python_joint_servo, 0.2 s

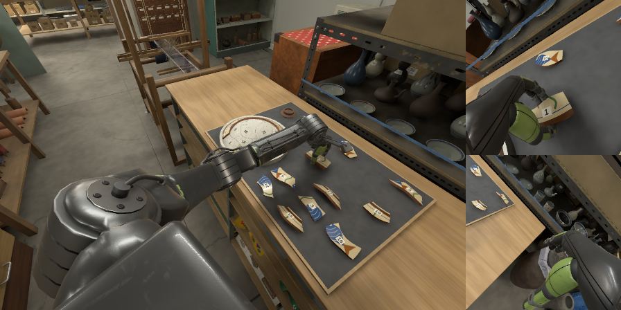R joints 47 93 -5 129 96 -92 39, 334 -354 362, 0 0 -100, 100 0 0, 96, tips 15 -12 123, 21 106 124, 4 106 125, -13 107 122, -28 104 102. L joints 50 19 -35 63 26 -64 23, 671 204 40, 2 -2 -100, -100 0 -2, 43, tips 15 -18 124, 24 -76 125, 7 -75 125, -10 -43 56, -22 -41 51. Torso joints 421. Base. Head 46 46. Camera 79 56 592, 49 50 -72, 71 -70 0
right.servo_j([0.814, 1.627, -0.083, 2.254, 1.668, -1.602, 0.678])
right.gripper.move(0.096)
right.move_thumb(0.015, -0.012, 0.123)
right.move_index(0.021, 0.106, 0.124)
right.move_middle(0.004, 0.106, 0.125)
right.move_ring(-0.013, 0.107, 0.122)
right.move_little(-0.028, 0.104, 0.102)
left.servo_j([0.872, 0.333, -0.615, 1.104, 0.448, -1.113, 0.396])
left.gripper.move(0.043)
left.move_thumb(0.015, -0.018, 0.124)
left.move_index(0.024, -0.076, 0.125)
left.move_middle(0.007, -0.075, 0.125)
left.move_ring(-0.010, -0.043, 0.056)
left.move_little(-0.022, -0.041, 0.051)
torso.move(0.421)
base.move(0.000, 0.000, 0.000)
head.move(0.795, 0.800)

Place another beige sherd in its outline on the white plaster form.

left.servo_j([0.890, 0.355, -0.602, 1.161, 0.465, -1.174, 0.399])
left.gripper.move(0.028)
left.move_thumb(0.016, -0.029, 0.123)
left.move_index(0.023, -0.070, 0.124)
left.move_middle(0.006, -0.070, 0.124)
left.move_ring(-0.010, -0.042, 0.056)
left.move_little(-0.021, -0.041, 0.052)
head.move(0.793, 0.800)
